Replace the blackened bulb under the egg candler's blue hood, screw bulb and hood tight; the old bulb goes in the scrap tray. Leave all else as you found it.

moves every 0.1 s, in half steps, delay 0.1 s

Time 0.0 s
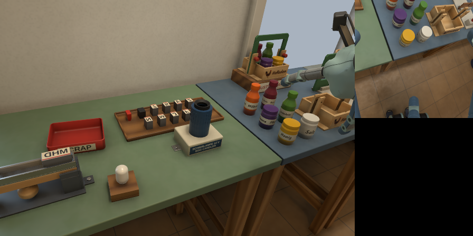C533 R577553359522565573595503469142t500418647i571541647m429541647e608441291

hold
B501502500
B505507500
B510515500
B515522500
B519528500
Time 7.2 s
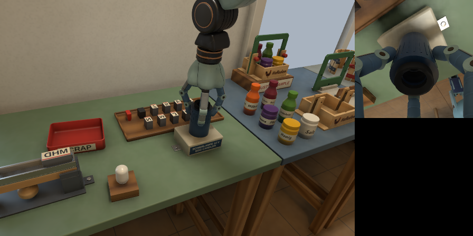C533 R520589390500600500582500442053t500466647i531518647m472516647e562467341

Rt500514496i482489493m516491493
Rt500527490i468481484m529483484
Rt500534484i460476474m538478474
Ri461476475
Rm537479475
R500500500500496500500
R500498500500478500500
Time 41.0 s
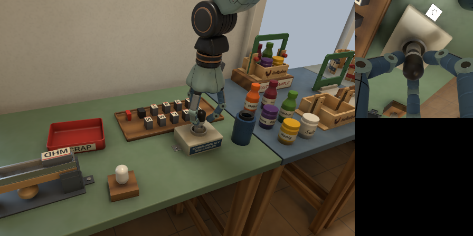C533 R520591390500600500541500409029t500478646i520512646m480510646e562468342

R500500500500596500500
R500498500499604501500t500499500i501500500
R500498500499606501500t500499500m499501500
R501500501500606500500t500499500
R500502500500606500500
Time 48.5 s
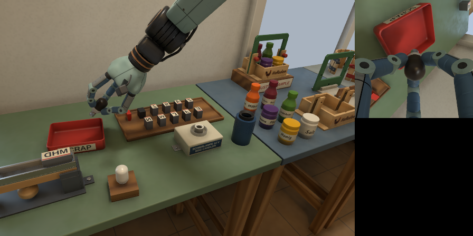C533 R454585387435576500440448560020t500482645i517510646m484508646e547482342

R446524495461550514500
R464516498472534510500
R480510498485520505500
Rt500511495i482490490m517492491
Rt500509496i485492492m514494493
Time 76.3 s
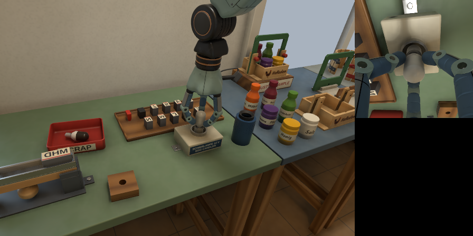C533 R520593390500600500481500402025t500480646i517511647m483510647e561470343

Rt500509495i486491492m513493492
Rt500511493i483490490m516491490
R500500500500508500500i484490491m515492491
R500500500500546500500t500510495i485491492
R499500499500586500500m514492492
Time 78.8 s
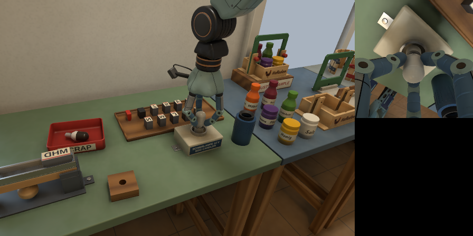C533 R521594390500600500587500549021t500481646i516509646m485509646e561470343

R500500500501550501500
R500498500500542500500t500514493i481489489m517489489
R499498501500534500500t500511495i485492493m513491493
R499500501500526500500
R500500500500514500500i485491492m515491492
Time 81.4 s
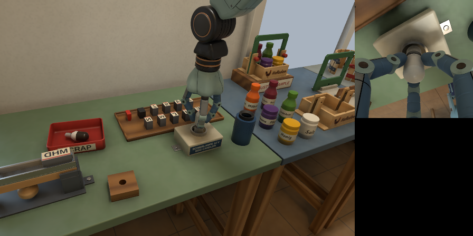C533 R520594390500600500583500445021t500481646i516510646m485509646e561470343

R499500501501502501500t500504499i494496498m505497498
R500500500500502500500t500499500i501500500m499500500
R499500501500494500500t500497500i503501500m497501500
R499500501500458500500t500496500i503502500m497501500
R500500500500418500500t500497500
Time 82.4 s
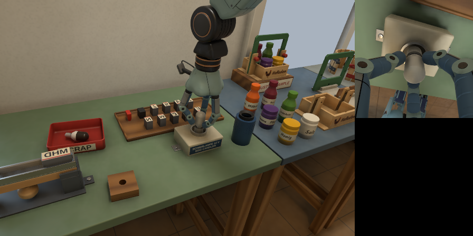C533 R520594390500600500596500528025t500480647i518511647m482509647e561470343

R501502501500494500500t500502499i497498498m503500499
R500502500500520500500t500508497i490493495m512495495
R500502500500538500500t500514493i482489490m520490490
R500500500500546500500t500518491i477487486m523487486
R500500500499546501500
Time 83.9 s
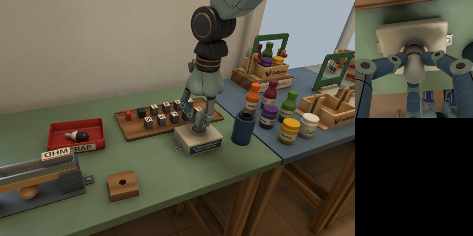C533 R520594390500600500597500476021t500482646i516509647m484508646e561470343

hold
hold
R500500500500516500500
R500500500500532500500i478489487
R501500501500536500500
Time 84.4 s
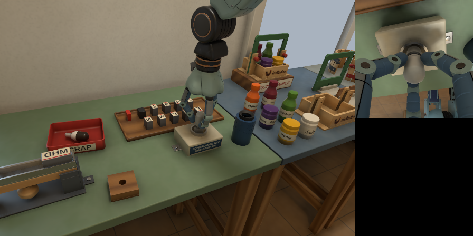C533 R520594390500600500595500468021t500482646i516509646m484508646e561470343

R501500501500534500500
R500500500500522500500
hold
hold
R500500500500506500500t500513494i483491491m517491491
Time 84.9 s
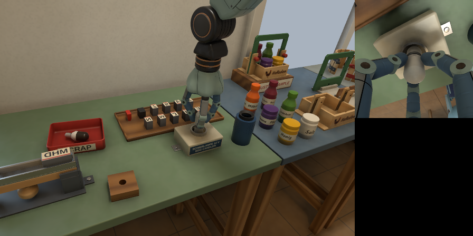C533 R520594390500600500585500447021t500482646i516510646m483508646e561470343

R500500500500512500500t500504498i494497497m506497497
R500500500500510500500t500499500i501500500m499500500
R500500500500496500500t500497500i503502500m497501500
R500500500500458500500t500495500i504502500m496502500
R500500500500422500500t500494500i504503500m496503500
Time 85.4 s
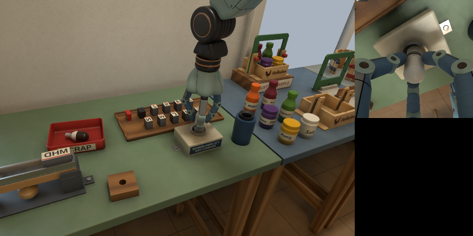C533 R520594390500600500585500448026t500479647i518511647m481509647e561470343

R500500500500406500500t500496500i503501500
R500500500500404500500t500505500i496497500m505499500
R500500500500420500500t500505500m505498500
R500500500500442500500t500505500m505498500
R500500500500470500500t500505500i495497500m505497500
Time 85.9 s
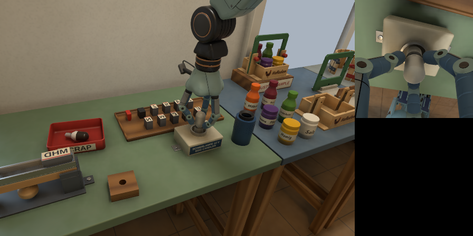C533 R520594390500600500597500523025t500480647i518510647m482510647e561470343

R500500500500494500500t500501500i499499499m502499499
R500500500500518500500t500506497i491494495m510495495
R500502500500534500500t500513493i483490490m518491490
R500500500500542500500t500517491i477488486m522487486
R500500500500540500500
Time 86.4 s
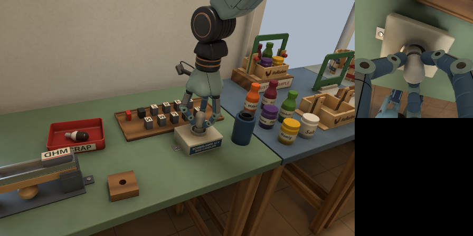C533 R520594390500600500599500515021t500482646i517509646m484510646e561470343

R500498500500526500500
R500498500500510500500i478489487
hold
hold
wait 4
R499496501500516500500
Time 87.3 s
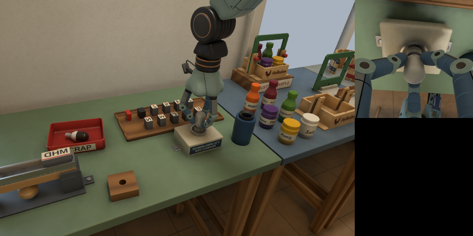C533 R520594390500600500600500499021t500482646i516509646m484510646e561470343

R500498503500532500500
R500498503500536500500i477490487m520486487
R499496501500534500500
R499498501501522501500
R499498501501508501500
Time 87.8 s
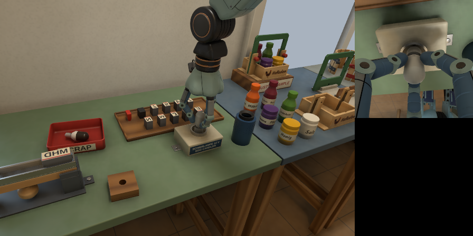C533 R520594390500600500596500473021t500482646i516509646m484510646e561470343

hold
hold
R501496501500516500500i477491487m520485487
R501498501500532500500
R499498501500538500500
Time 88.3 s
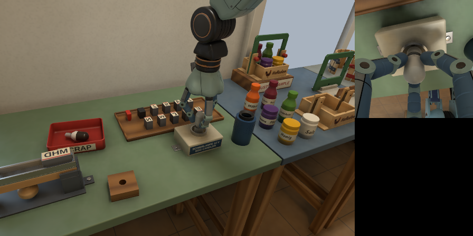C533 R520594390500600500595500467021t500482646i516508646m484510646e561470343

R500496500500534500500
R501498501500522500500i476493487m519483487
hold
Ri474496487m517482487
hold
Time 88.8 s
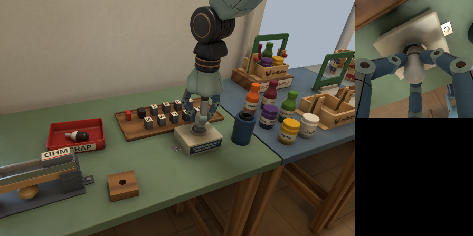C533 R520594390500600500585500447021t500482646i518507646m485512646e561470343

Rt500512494i482493491m513485491
R500496503t500504499i493499498m505495498
R500496503500498500500t500499500i501500500m499500500
Rt500497500i502502500m497501500
R500496500500496500500t500495499i504503499m496502499
R500492500500486500500t500483500i514510500m485507499
R501486499500476500500t500473500i522515500m475512499
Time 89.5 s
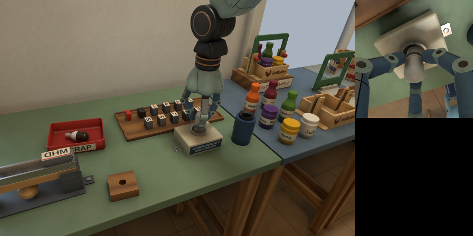C533 R520593390500600500586500450030t500477646i521509646m481514646e561470343

R501474499500458500500t500478501m479509500
R500464500500438500500i511508500m488505500
R503456500500420500500
R507454501500410500500t500499500
R519460503500406500500
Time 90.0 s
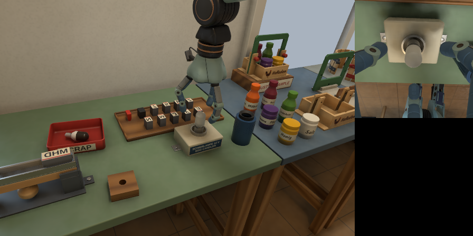C533 R521584390500600500600500503079t500452647i541523647m459524647e563466340

R529476504500408500500
R539488508500410500500
R547498510500412500500
R552504508501414499500
R553504509501414499500
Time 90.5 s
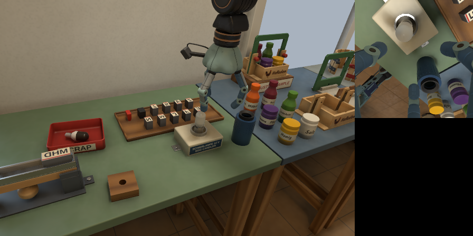C533 R532580392499600500558500582079t500452647i541523647m459524647e571460339

R553504509500412497500
R555506511499412499500
R555504511500412500500
R552504508501416499500
R547504507501424499500
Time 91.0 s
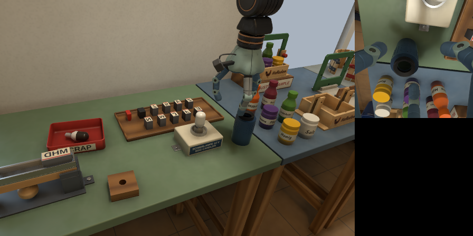C533 R545581395499600500487500599079t500452647i541523647m459524647e576458340

R540504506501436499500
R529502504500454500500
R516500503500472500500
R507500501500486500500
hold
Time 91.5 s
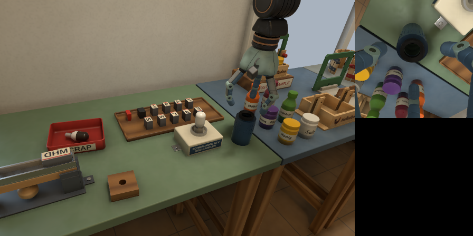C533 R553581396499600500445500583079t500452647i541523647m459524647e580457340

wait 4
R500502500
hold
hold
hold
R500510500
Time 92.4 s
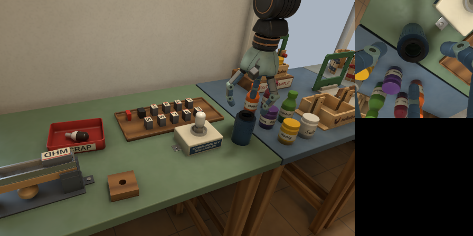C533 R553582396499600500445500583079t500452647i541523647m459524647e580457340

R500520500t500505500i495498500m504497500
R500536497500498497500
R500548497t500505500m504497500
R500556497500498500500t500505500i496497500m504498500
R501554499t500505500i496497500m504498500
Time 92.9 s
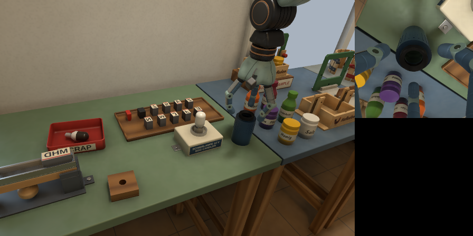C533 R553589395500600500444500583071t500457647i537522647m462522647e578461344

R501544499t500505500i495497500m504498500
R500532500t500506500i495497500m504498500
R500520500t500506500i495497500m504498500
R500512500t500506500i495497500m504498500
R500506500t500501500i499500500m504498500
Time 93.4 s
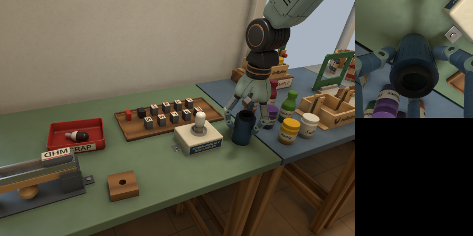C533 R553600395500600500444500583055t500466647i531518647m468518647e576467349

Rm504497500
Rt500507498i492495497m506496498
Rt500520493i476486490m521488491
Rt500531487i464479480m534481481
Rt500533484i461477475m538479476
R500498500500498500500
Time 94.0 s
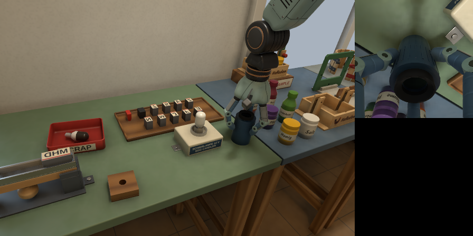C533 R553601395500600500444500583048t500469646i528517646m471517646e576468349

R500490500500488500500
R500478500500476500500
R500458500500454500500t500530485
R499442499500434500500
R491434498500418500500
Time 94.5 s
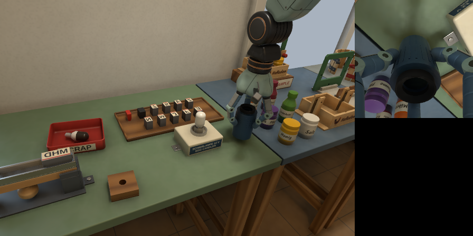C533 R553594395500600500424500565048t500470646i528517646m471517646e577465347

R484432497500406500500
R473438497501400499500
R461448495501400499500
R454456494499398499500
R450460493499398499500
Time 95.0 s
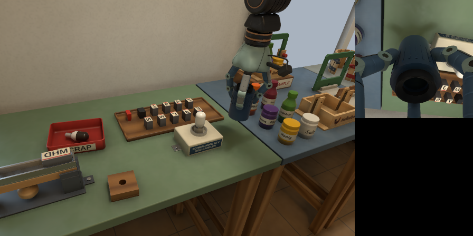C533 R546578394500600500402500481048t500470646i528517646m471517646e578457338

R450464493500400500500
R450466493500398500500
R451476492500402500500
R451488492500402500500
R450498493500398500500
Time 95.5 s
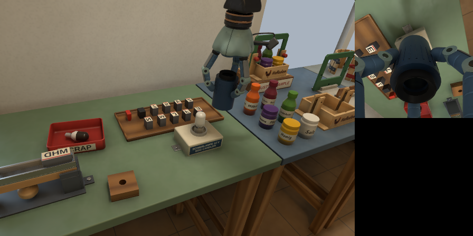C533 R533569392500600500458500409048t500470646i528517646m471517646e574455335

R453504493500402500500
R459506495500412500500
R464508495500424500500
R474506496501444501500
R484504497500464503500
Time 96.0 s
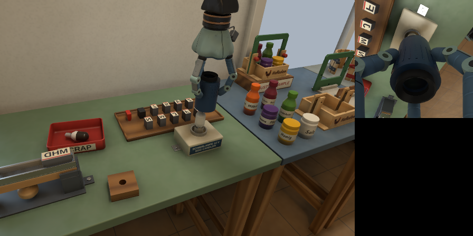C533 R522571390501600500537500407048t500470646i528517646m471517646e568459335

R493502499499484501500
R499500501500496500500
hold
hold
R501508499
R500520500
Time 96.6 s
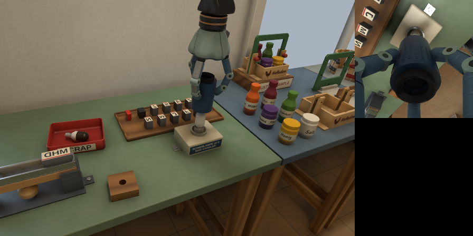C533 R520571390500600500548500412048t500470646i528517646m471517646e567459335

R500538500
R500552500
R500556500
R500552500500498500500
R500538500
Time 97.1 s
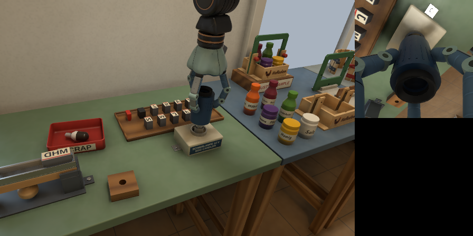C533 R520583390500600500548500412048t500470646i528517646m471517646e563465340

R500528500
R501516501
R501508501500504500500
R500504500500524500500
R500504500501548501500
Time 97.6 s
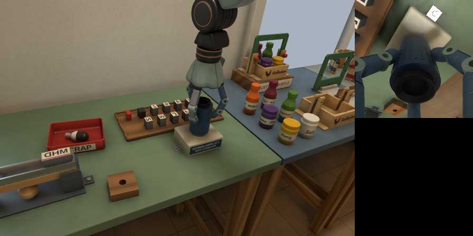C533 R520589390500600500547500412048t500470646i528517646m471517646e562468342

R501504499501574501500
R503504500500594500500
R503504500499600501500
R503504500499604501500
R501504499500606500500
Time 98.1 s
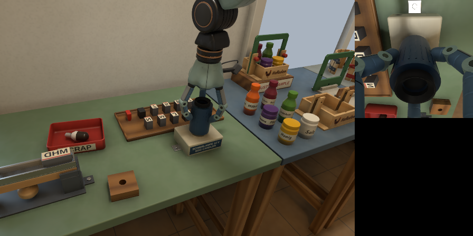C533 R521589390500600500470500405048t500470646i528517646m472517646e562467342

R501504499500604500500
R501504499500604500500
R503504497500604500500
R503504497500604500500
R501504499499606501500
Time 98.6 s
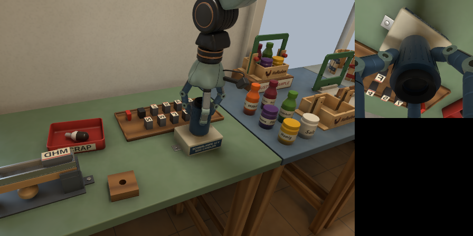C533 R521589390500600500404500471048t500470646i528517646m472517646e562467341

R501504499499604501500
R501504499500604500500
R500504497500606500500
R500504497500606500500
R500504497500604500500i461478476m538479477
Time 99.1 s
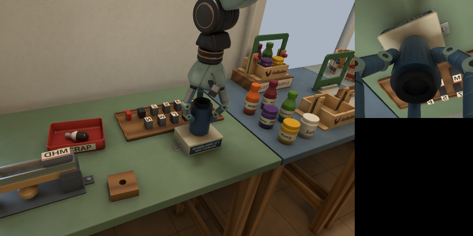C533 R521589390500600500416500555048t500470646i529517646m472517646e563467341

R500504497500604500500
R499504499500604500500
R499504499499604501500
R500504500499606501500
R500504500500604500500
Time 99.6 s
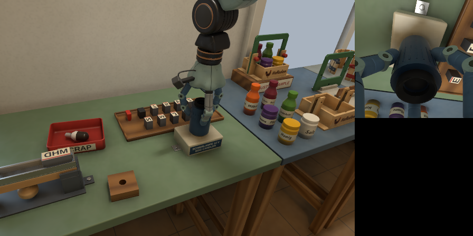C533 R520589389500600500509500600048t500470646i529517646m472518646e562467341

R500504500500602500500
R500504500499604501500
R500504500499604501500
R500504500499606501500
R500504500499604501500
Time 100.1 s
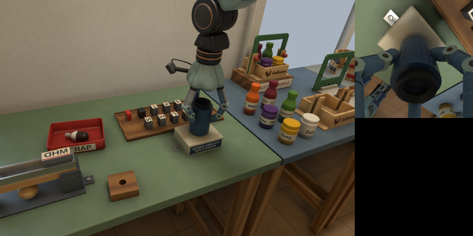C533 R520589390500600500587500550048t500470646i529517646m472518646e562467341

R500504500499604499500
R501504501499604499500
R501504501499602501500i460479476m537478477
R501502501500584503500
R501502499500560500500
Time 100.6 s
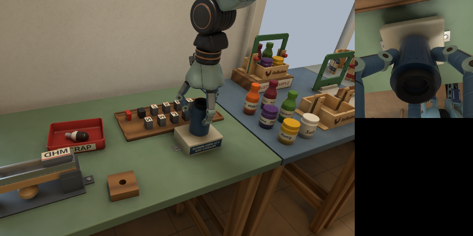C533 R520590390500600500591500459048t500470646i528517646m472517646e562468342

R501502499500534500500
hold
hold
R501502499500502500500t500523491i468483484m530483485
R501500499t500508498i488494497m511494497
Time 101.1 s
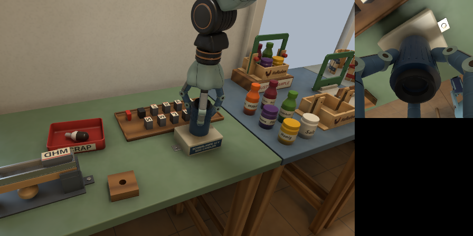C533 R520590390500600500581500441048t500470646i528517646m471517646e562468342

R501500499500502500500t500499500i501500500m499500500
R501500499500496500500t500497500i502502500m498502500
R503500497500460500500t500496500i504503500m496503500
R503502497500420500500t500493500i505503500m494504500
R501500499500400500500t500492500m496502501
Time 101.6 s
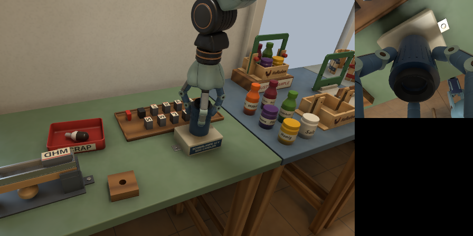C533 R520590390500600500586500450055t500465647i531519647m469519646e562468341

R500500500500398500500t500495500
R500500500500402500500t500499500i501500500
R500500500500402500500
R500500500500400500500
R500500500500400500500
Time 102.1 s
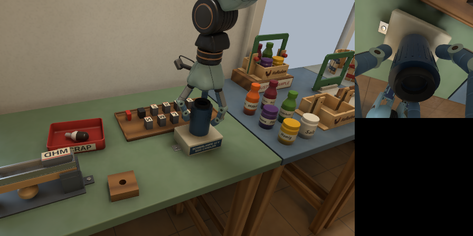C533 R521590390500600500588500548066t500459647i535520647m465521647e562467341

R500500500500400500500
R500500500501400499500
R500500500501400499500
R500500500500400500500t500501500i499499500m501499500
R500500500500398500500t500504499i495497499m506496498
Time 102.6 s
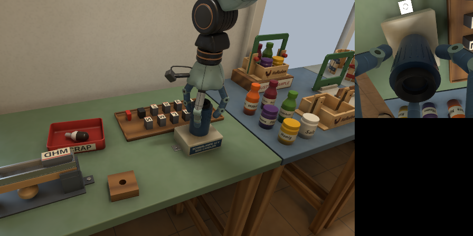C533 R521590390500600500523500597065t500459647i535520647m465521647e562467341

R501500501500402500500t500501500i499500500m501499500
R500500500500400500500
R499500501501400499500
R500500500501400499500i501500500
R500500500500404500500t500505500i496497500m505497500
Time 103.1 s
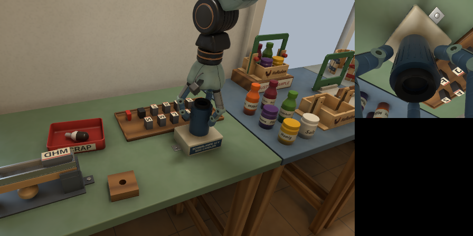C533 R521590390500600500435500576062t500461647i533520646m466519647e562467341

R500500500500420500500
R500500500500440500500t500505500m505497500
R500500500500468500500t500505500i496498500m505497500
R500500500500498500500t500505500i501500500m501500499
R500500500500540500500t500505498i493496498m509496497
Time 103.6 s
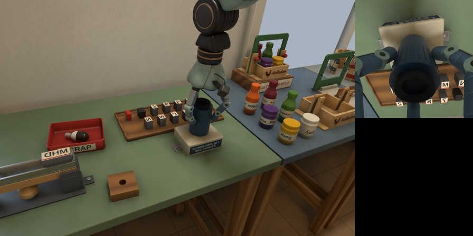C533 R521589390499600500403499522052t500467647i530518647m470516647e562467341

R499502499500578500500t500517493i477487490m524487489
R499502499500596500500t500528487i464480480m536479479
R500500500500598500500t500531485i461479476m539478475
R500500500500600500500
R500500500499598501500
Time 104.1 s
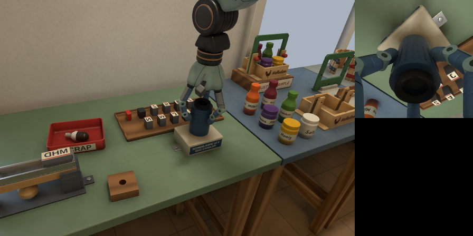C533 R521590390500600500445500583048t500469646i529516646m472516646e562468341

R500500500499600501500
R499498501500600500500m538478476
R500498500500600500500
R501500501499598501500
R501500501499602501500
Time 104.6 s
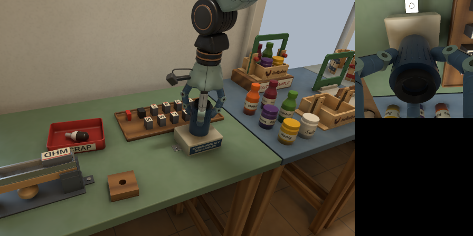C533 R520590390500600500525500597048t500469646i529516646m472515646e562468341

R501498501500600500500
R501500501500598500500
R501500501500598500500
R503498500500598500500
R503500500500602503500
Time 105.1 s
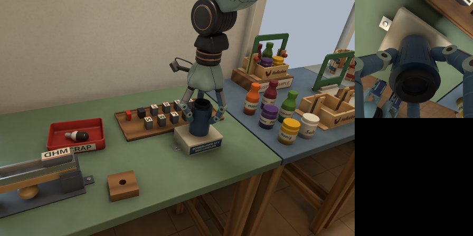C533 R520590390500600500593500538048t500469646i529516646m472515646e562468342

R503500500500600503500
R503498500500598500500t500523490i469485484m531483484
R503498500500582500500t500508498i489494497m511494497
R503500500500560500500t500499500i501500500m499501500
R501500499500532500500t500497500i503501500m498502500
